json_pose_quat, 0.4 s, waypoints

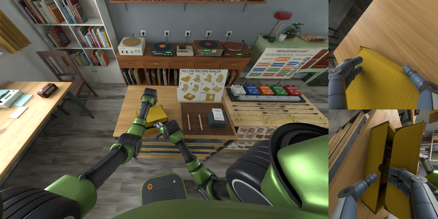R 487 -30 84, 69 40 -61, 52 31 80, 23, tips 0 -21 146, 12 20 147, -12 17 146. L 680 41 83, 9 48 -87, 51 -78 -37, 90, tips 0 53 146, 12 -53 147, -12 -54 146. Base. Head -10 54. Camera 105 -13 834, 58 -10 -81, -17 -99 0
{"right": {"position": [0.487, -0.030, 0.084], "rotation": [0.221, 0.444, 0.779, 0.385], "gripper": 0.023, "thumb": [0.000, -0.021, 0.146], "index": [0.012, 0.020, 0.147], "middle": [-0.012, 0.017, 0.146]}, "left": {"position": [0.680, 0.041, 0.083], "rotation": [0.227, -0.936, -0.246, -0.106], "gripper": 0.090, "thumb": [0.000, 0.053, 0.146], "index": [0.012, -0.053, 0.147], "middle": [-0.012, -0.054, 0.146]}, "base": [0.000, 0.000, 0.000], "head": [-0.173, 0.941]}

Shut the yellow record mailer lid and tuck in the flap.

{"right": {"position": [0.479, -0.031, 0.069], "rotation": [0.219, 0.444, 0.780, 0.382], "gripper": 0.026, "index": [0.012, 0.021, 0.147], "middle": [-0.012, 0.023, 0.147]}, "left": {"position": [0.677, 0.041, 0.077], "rotation": [0.202, -0.937, -0.263, -0.108], "thumb": [0.000, 0.054, 0.146], "index": [0.012, -0.054, 0.146], "middle": [-0.012, -0.053, 0.147]}}
